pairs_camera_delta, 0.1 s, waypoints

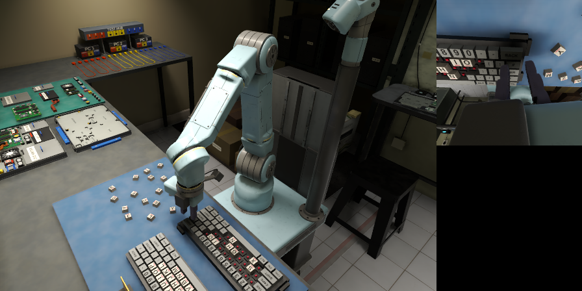R -71 184 780, 0 83 56, -81 -33 49, 24. Camera 1508, 1 -83 -56

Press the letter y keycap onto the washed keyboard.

position x=-33 y=-12 z=+27 rotation rx=+0.1 ry=+18.2 rz=+12.0
